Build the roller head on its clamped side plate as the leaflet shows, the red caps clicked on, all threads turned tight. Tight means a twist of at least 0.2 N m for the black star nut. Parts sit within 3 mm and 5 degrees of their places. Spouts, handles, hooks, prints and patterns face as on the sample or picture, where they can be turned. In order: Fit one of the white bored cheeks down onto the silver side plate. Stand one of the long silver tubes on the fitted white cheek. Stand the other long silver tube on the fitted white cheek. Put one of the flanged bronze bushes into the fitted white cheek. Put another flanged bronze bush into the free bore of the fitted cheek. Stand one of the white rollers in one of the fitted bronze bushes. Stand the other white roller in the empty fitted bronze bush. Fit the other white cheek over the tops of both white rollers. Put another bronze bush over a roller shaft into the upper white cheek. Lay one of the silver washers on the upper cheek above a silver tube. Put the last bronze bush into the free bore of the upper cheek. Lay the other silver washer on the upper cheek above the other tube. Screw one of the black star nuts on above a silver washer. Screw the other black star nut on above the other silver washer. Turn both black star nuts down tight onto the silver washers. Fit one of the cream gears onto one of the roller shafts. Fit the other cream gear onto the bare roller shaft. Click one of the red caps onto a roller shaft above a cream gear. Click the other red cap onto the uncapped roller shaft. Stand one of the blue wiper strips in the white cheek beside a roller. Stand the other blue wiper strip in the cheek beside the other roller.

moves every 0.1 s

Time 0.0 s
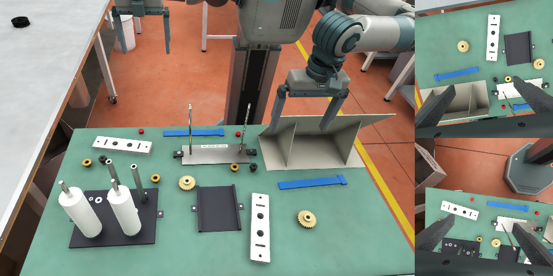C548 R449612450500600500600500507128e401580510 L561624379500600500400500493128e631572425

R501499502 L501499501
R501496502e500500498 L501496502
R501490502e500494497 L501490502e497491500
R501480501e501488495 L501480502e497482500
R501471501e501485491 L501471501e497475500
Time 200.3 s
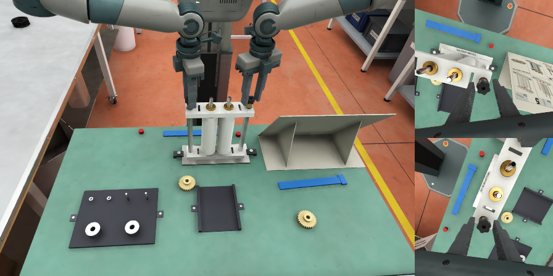C548 R486638419500600500543500410040e404551410 L536638423500600500585500553040e614539427

R500499501500430500500e502495500 L500499501500487500460
R500499501500430500500 L500500501500506500500
R500499502500430500500 L500500502500523500500e500498500
R500499502500430500500 L500500502500542500500
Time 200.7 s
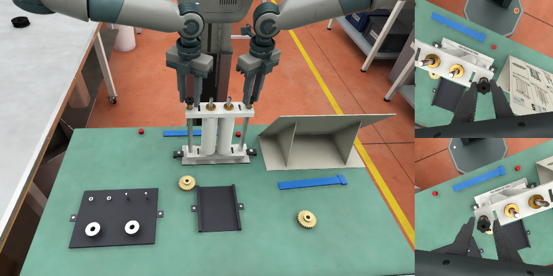C548 R486638419500600500595500468040e404549410 L535638423500600500583500556028e615539427

R500499502500430500500 L500500502500557500500
R500500501500430500500e502496499 L500500502500566500500e498499499
R500499501500431500500 L501500502500570500500
R500499501500441500500 L501500502499571500500
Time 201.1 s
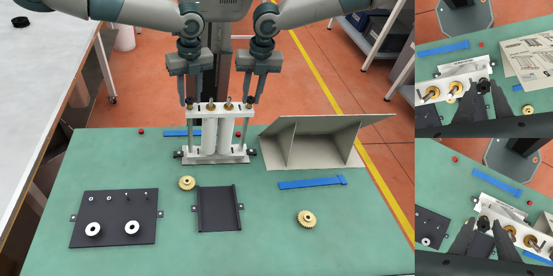C548 R486638419500600500589500545040e405548410 L535638423500600500600500491028e614538427

R500499501500453500500 L501500502499571500500e498498500
R500499501500471500500 L501500502499571500500
R501499501500487500460 L501500502499571500500
R500499502500506500500 L501500502499571500500e499498500
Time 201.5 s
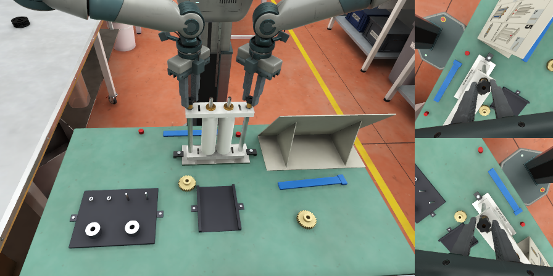C548 R486638419500600500563500578028e405548410 L535638423500600500563501422028e614538427

R501499502500523500500 L501500502499571500500
R501499502500542500500e500501500 L501500502499571500500
R501499502500556501500 L501500502499571500500
R501499502500565501500 L501500502499571500500e499498500
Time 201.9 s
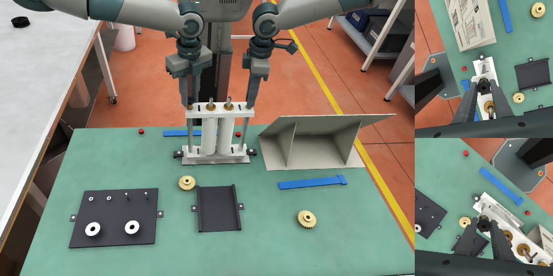C548 R486638419500600500587500549028e405548410 L535638423500600501487501401028e613537426

R501499502500569501500 L501500502499571500500
R501499502500570501500 L501500501499571500500
R501499502500570501500e499504500 L501500501499571500500e501498500
R501499502500570501500 L501500501499571500500
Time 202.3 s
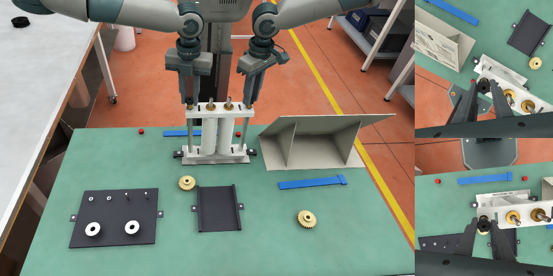C548 R486638419500600500599500483028e404550411 L535638423500600500426501432028e613536426

R501499502500570500500 L501500501499571500500
R501499502500570500500e500504500 L501500501500571501500e499500500
R501499502501570500500 L501500501500571501500
R501499502501570500500 L501500501500571501500e501497501
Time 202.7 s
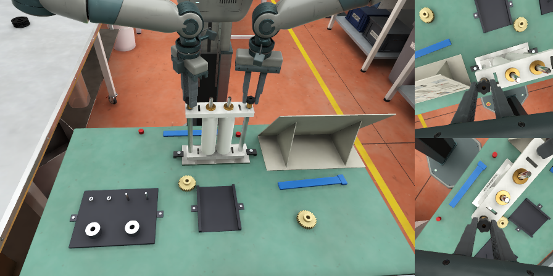C548 R486638419501600500549500413028e404551411 L535638423500600500401500516028e612535426

R501499502501570500500 L501500501500571500500
R501499502501570500500e501503500 L500500501500571500500
R501499501501570500500 L500500501500569500500
R501499501501570500500 L500500501500559500500
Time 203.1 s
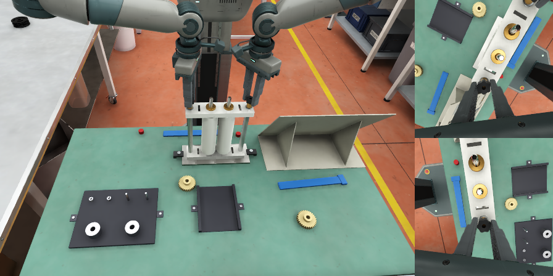C548 R486638419501600500472500404028e403552411 L535638423500600500443500582028e612534426

R501499501501570500500 L500500502500547500500
R501499501500571500500e500507500 L500500502500529500500
R501499501500571500500 Le500498501
R501499501500571500500
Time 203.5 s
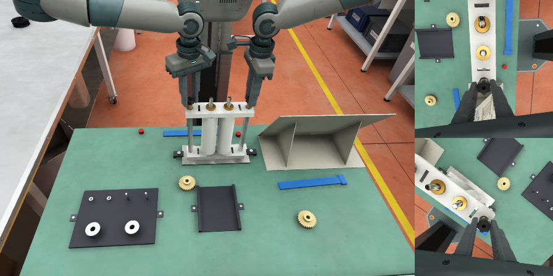C548 R486638419500600499412500453028e403554411 L535638423500600500482500598028e612535426

R501499501500570500500
R501499501500570500500e500507499
R501499501500570500500
R501499501500570500500e499505499
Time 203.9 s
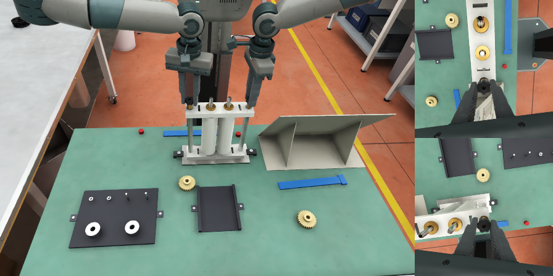C548 R486638419500600499402500520028e403556411 L535638423500600500482500598028e612533426

R501499501500568500500
R501499501500559500500
R501499501500547500500e500503499
R501499501500529500500
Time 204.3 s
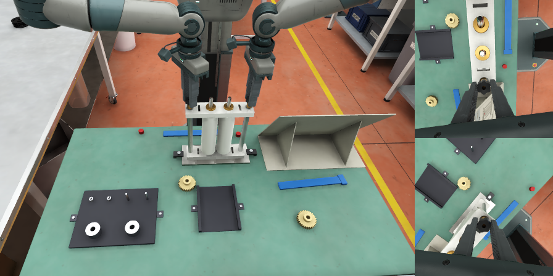C548 R486638419500600500446500584028e403558411 L535638423500600500482500598028e612533426

R501499501500515500500
hold
hold
hold
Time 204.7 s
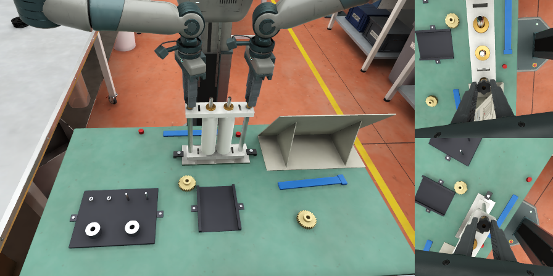C548 R486638419500600500458500591028e403558411 L535638423500600500482500598028e612534426

L500500502500489500512
L500500502500476501500
L500499501500457501500
L501499500500443500500e502503500
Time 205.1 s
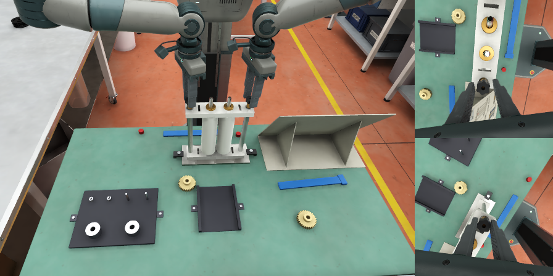C548 R486638419500600500458500591028e403558411 L535638423500600500462500592040e612535427

L501499500500434500500
L500499501500431500500e499502499
L500499501500430500500
L500499501500429500500e500502499
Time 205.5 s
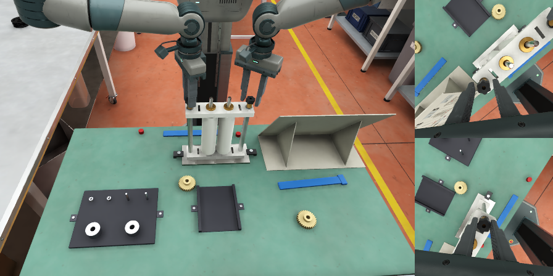C548 R486638419500600500458500591028e403558411 L535638423500600500409500541040e612535426

L500500501500429501500
R501499501500498500512 L501500502500429501500e502502501
R501499501500489500500 L501500502500429501500
R500499501500476500500 L501499502500429500500
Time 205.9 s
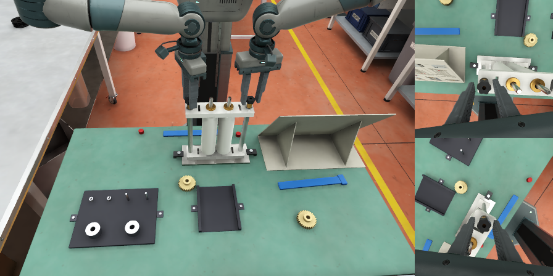C548 R486638419500600500455500589040e403558411 L536638423500600500407500463040e613536427

R500499501500458500500 L500499501500429500500e500503499
R499499501500444500500 L499499501500429500500
R500500501500435500500e500494500 L499499501500429500500e499502499
R500500501500432500500 L500499501500429500500
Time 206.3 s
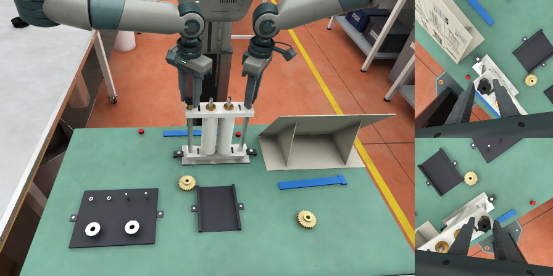C548 R486638419500600500415500553040e403557411 L536638423500600500463500407040e613537426

R500499502500430499500 L500499501500429500500e502503500
R500499502500430500500 L500499501500430501500
R500499502500430500500e499494500 L500499501500430501500e502502501
R500499501500430500500 L500499501500429500500
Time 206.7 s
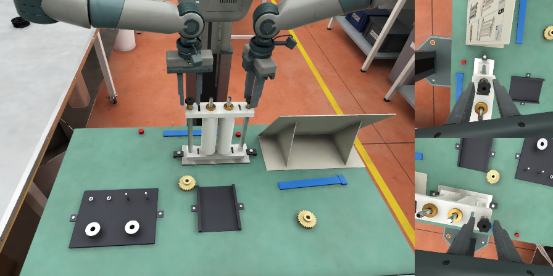C548 R486638419500600500403500477040e403555411 L536638423500600500540500409040e614538426

R500499501500430500500 L500499501500429500500
R500499501500430500500e500495500 L500500501500429500500e502503500
R500500501500430500500 L500500502500429500500
R500499501500430500500 L500500502500429500500
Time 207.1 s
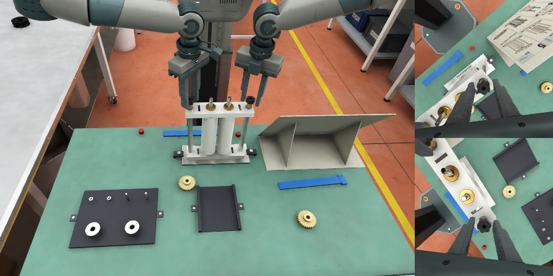C548 R486638419500600500448500414040e403553410 L536638423500600500594500466040e614538427

R500499502501430500500e500495500 L500499502500429500500e501504500
R500499501501430500500 L500499501500431500500
R500499501501430500500e502494500 L500499501500440500500
R500499501500429499500 L500499501500453500500e501502500
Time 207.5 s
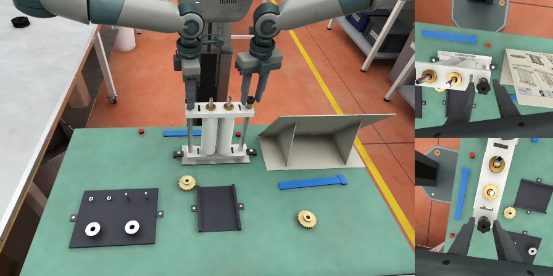C548 R486638419500600501525501403040e404551410 L536638423500600500591500541040e615540427

R500499501500429499500 L500499501500471500500
R500499502500430500500 L500499501500487500460
R500500502500430500500e503496499 L499500501500506500500
R500500502500430500500 L500500502500523499500
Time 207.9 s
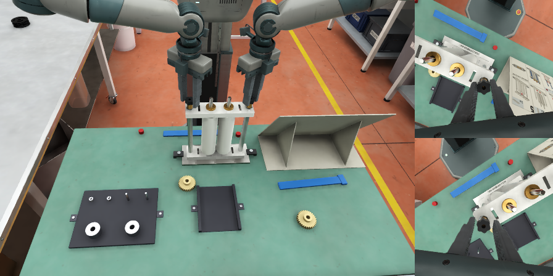C548 R486638419500600501587500450040e404550410 L535638423499600500579500561028e615539427

R500499501500430500500 L500500502500542500500
R500499501500430500500e502496500 L500500502500557499500e497499498
R500499501500430500500 L500500502500566499500
R500499501500431500500 L501500502499570499500e497496499
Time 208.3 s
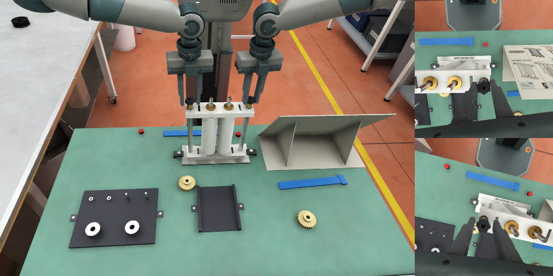C548 R486638419500600501596500527040e405548410 L535638423499600500599501511028e614539427

R500499501500441500500 L501500502499571499500
R500499501500453500500 L501500502499571499500
R500499501500471500500 L501500502499571500500e498496500
R500499502500487500460 L501500502499571500500
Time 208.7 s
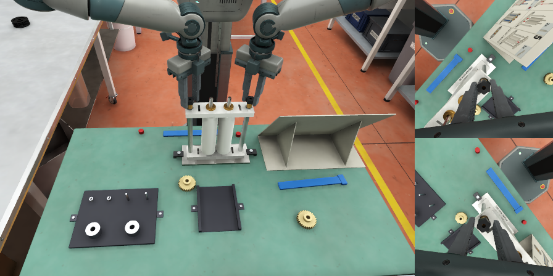C548 R486638419500600501565500576040e405548410 L535638423500600501577501437028e614538426

R500499502500506500500 L501500502499572500500
R500499502500523500500e500499500 L501500502499572500500
R500499502500542500500 L501500502499572500500
R500499502500556500500 L501500502499571500500e499498500
